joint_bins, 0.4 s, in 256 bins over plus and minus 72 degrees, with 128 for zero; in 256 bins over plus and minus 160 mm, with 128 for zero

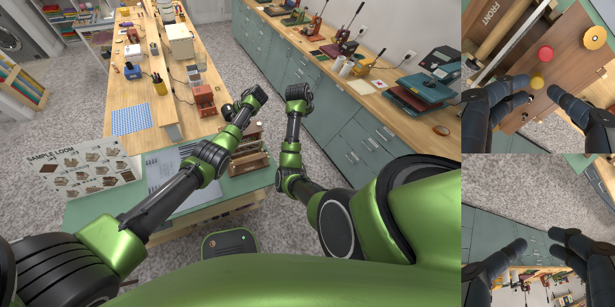R joints 16 27 99 -39 -103 -75, 655 -456 306, 55 -16 -82, 53 83 19, 25, tips 0 -22 145, 12 20 147, -12 20 146. L joints -39 57 39 -40 -92 -95, 661 -161 252, 1 -1 -100, 66 75 0, 20, tips 0 19 145, 12 -18 146, -12 -18 146. Torso joints 768. Base. Camera 103 -15 899, 51 -9 -85, -17 -99 0

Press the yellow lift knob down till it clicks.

128 128 128 128 128 128 50 128 128 128 128 128 128 128 128 128 128 128 128 128 128 128 27 128 125 128 128 132 128 128 132 128 128 128 128 128
